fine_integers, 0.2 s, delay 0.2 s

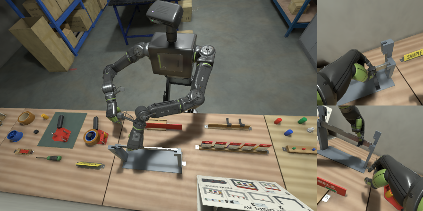R 505 -235 171, 20 36 -91, 95 17 27, 10, tips 15 29 124, 15 64 126, 6 43 74, -10 40 66, -22 39 60. L 659 -99 213, 10 -40 -91, -98 -21 -2, 3, tips 15 -33 124, 16 -58 124, 6 -45 62, -11 -42 56, -22 -41 51. Base. Camera 854 230 1011, -50 -26 -83, -28 95 -13
50470,-23505,17089,-18805,-23411,-6309,982,1498,2914,12445,1548,6444,12579,595,4349,7442,-1011,4006,6633,-2171,3940,5991,65936,-9935,21255,22099,-17993,4903,318,1507,-3329,12386,1595,-5792,12441,647,-4501,6234,-1056,-4241,5586,-2196,-4136,5085,0,0,0

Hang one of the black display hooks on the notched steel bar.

50489,-23495,17081,-18807,-23415,-6299,938,1507,2959,12483,1529,6446,12579,587,4358,7462,-1020,4004,6558,-2134,3944,5954,65928,-9925,21304,22109,-17984,4888,1010,1495,-2855,12385,1590,-6237,12435,642,-4505,6229,-1079,-4268,5555,-2152,-4133,5081,-13,1,1
